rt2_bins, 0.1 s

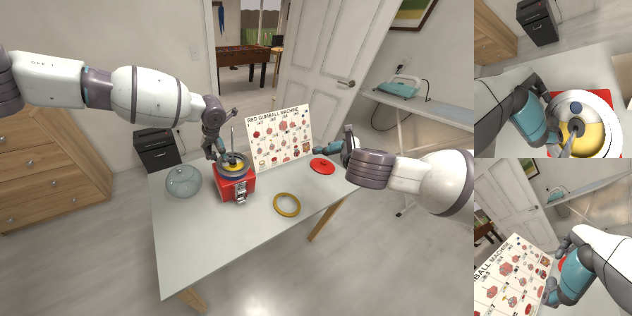R 719 -333 1003, 74 35 -57, 43 -91 0, 28, tips 24 25 133, 24 92 135, 9 55 93. L 741 78 901, -26 -33 -91, -59 -69 42, 19, tips 24 -30 134, 25 -86 136, 9 -54 93. Base. Head 0 41. Camera 227 0 1377, 75 0 -66, 0 -100 0

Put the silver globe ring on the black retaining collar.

0 128 128 128 128 128 128 194 128 128 128 128 128 128 128 128 128 128 128 134 128 128 128 214 128 128 128 128 128 128 128 128 128 128 128 128 128 128
